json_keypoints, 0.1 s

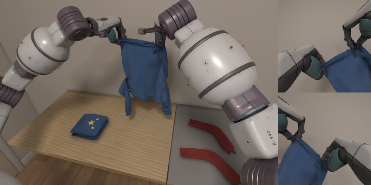R 895 -85 539, 48 22 -85, 78 34 53, 0, tips 19 54 151, 30 68 154, 5 68 155. L 867 91 537, 57 -6 -82, -82 6 -57, 0, tips 20 -52 151, 28 -69 154, 5 -66 152. Camera 226 -302 752, 75 37 -56, 42 -91 -4
{"right": {"points": [838.1, -111.7, 640.6, 887.6, -88.2, 533.4, 903.2, -81.3, 543.9], "thumb": [18.6, 54.2, 150.6], "index": [30.2, 67.7, 154.5], "middle": [5.0, 68.1, 154.5]}, "left": {"points": [799.1, 97.6, 635.2, 859.0, 91.4, 531.0, 875.4, 90.2, 542.4], "thumb": [20.1, -52.4, 150.9], "index": [27.6, -68.8, 154.3], "middle": [5.3, -65.5, 151.9]}}

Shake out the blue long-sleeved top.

{"right": {"points": [838.1, -111.8, 640.8, 887.5, -88.6, 533.4, 903.4, -81.6, 544.2], "thumb": [26.1, 84.2, 135.7], "index": [28.8, 44.3, 143.3], "middle": [6.6, 55.3, 147.8]}, "left": {"points": [797.7, 98.4, 636.4, 857.8, 92.3, 532.2, 874.1, 91.0, 543.6], "thumb": [25.8, -83.2, 135.9], "index": [29.0, -44.4, 143.0], "middle": [6.3, -57.9, 148.0]}}
